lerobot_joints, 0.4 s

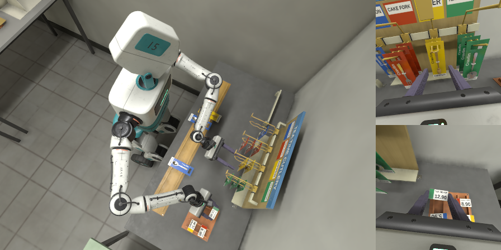R joints 93 71 -109 104 52 -50 62, 581 -418 77, 62 -12 -78, -19 -98 0, 60. L joints 85 -7 -109 83 14 -79 106, 607 -133 148, 93 -12 -33, -13 -99 0, 67. Torso joints 297. Base. Camera 385 -461 1311, -7 35 -93, 94 34 5
{"right_j1.pos": 93.3, "right_j2.pos": 70.8, "right_j3.pos": -109.3, "right_j4.pos": 103.8, "right_j5.pos": 52.1, "right_j6.pos": -49.9, "right_j7.pos": 61.6, "right_grip.pos": 46, "left_j1.pos": 85.3, "left_j2.pos": -7.1, "left_j3.pos": -108.5, "left_j4.pos": 83.2, "left_j5.pos": 14.3, "left_j6.pos": -78.6, "left_j7.pos": 105.8, "left_grip.pos": 52, "t1.pos": 297.1, "forward.pos": 0.0, "left.pos": 0.0, "turn_left.pos": 0.0}

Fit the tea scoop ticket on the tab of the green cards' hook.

{"right_j1.pos": 89.9, "right_j2.pos": 82.5, "right_j3.pos": -107.0, "right_j4.pos": 125.4, "right_j5.pos": 22.1, "right_j6.pos": -52.9, "right_j7.pos": 81.9, "right_grip.pos": 45, "left_j1.pos": 89.5, "left_j2.pos": 0.5, "left_j3.pos": -96.5, "left_j4.pos": 92.6, "left_j5.pos": 42.4, "left_j6.pos": -81.5, "left_j7.pos": 90.8, "left_grip.pos": 52, "t1.pos": 296.2, "forward.pos": 0.0, "left.pos": 0.0, "turn_left.pos": 0.0}
